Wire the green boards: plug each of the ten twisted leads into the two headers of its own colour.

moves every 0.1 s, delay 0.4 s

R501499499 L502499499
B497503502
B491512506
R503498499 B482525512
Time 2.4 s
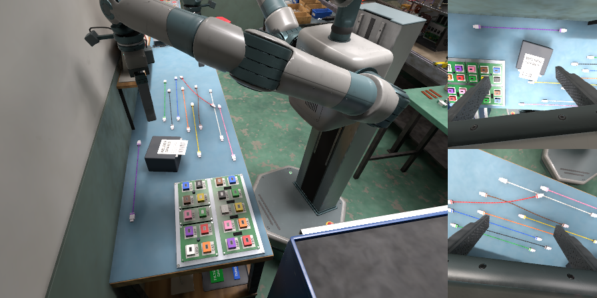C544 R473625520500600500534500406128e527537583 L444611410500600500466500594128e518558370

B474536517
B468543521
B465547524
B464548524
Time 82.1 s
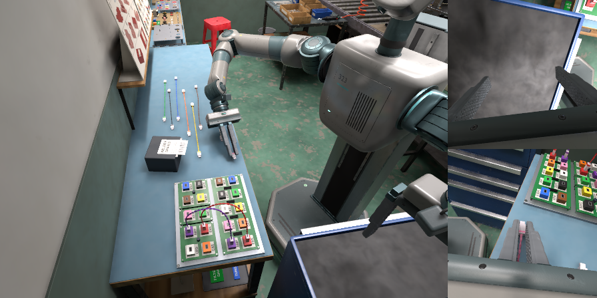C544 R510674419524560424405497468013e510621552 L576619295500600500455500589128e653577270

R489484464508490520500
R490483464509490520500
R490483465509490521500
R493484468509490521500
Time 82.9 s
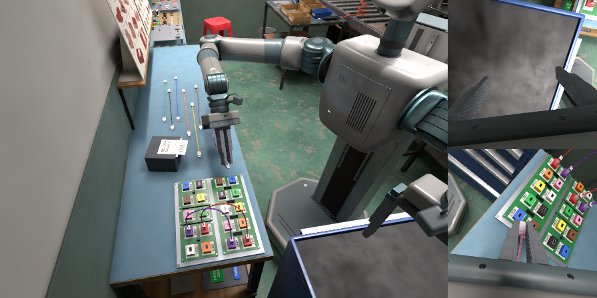C544 R502663396509581442424468443013e488612517 L576619295500600500455500589128e653577270

R509484484509490520500
R510485484509490520500
R510484485509490520500
R509485485509489520500
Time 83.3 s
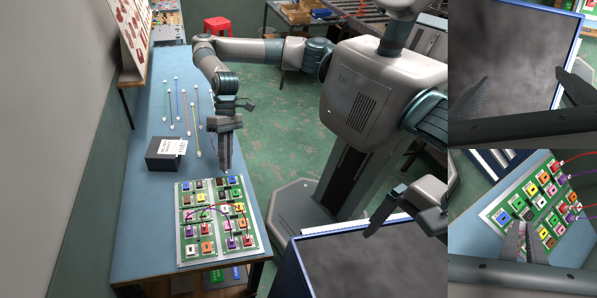C544 R502658387495587452441459431013e483604499 L576619295500600500455500589128e653577270

R509484485509489520500
R509485484508489520500
R510485484508490520500
R510485485508490520500
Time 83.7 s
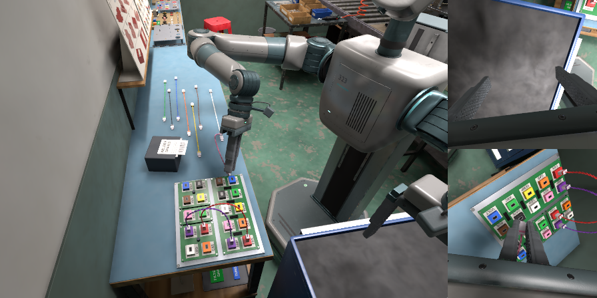C544 R505653381480589460460455420013e482593483 L576619295500600500455500589128e653577270

R509485485509490520500
R508487483509490519500
R507493480509490519500
R505504473507491518500e519490449
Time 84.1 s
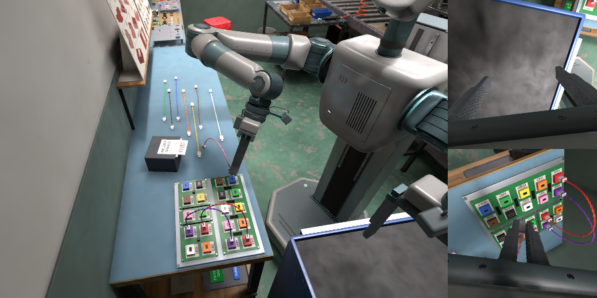C544 R507648375464587466481457412013e484584466 L576619295500600500455500589128e653577270

R501517466507492516500e518499449
R498527462507493512500
R495532462508493507500
R493530468509494499500
